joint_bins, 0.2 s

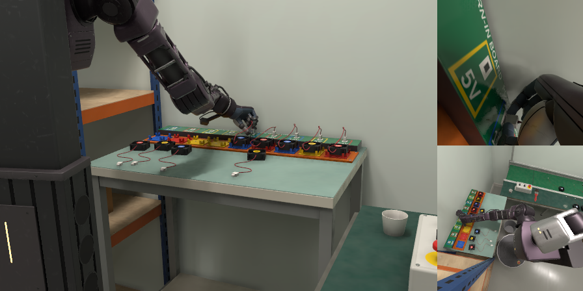R joints 34 19 -21 55 -28 -59 28, 598 -365 26, -6 -63 -78, 96 -25 12, 3, tips 13 27 90, 15 48 92, 6 38 53, -9 36 47, -19 35 43. Torso joints 730. Base. Camera -884 -584 379, 94 22 -25, 22 -98 -3

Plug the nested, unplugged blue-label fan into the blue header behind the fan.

127 129 129 134 130 124 125 0 128 128 128 128 128 128 128 128 128 128 128 128 128 128 128 128 128 128 128
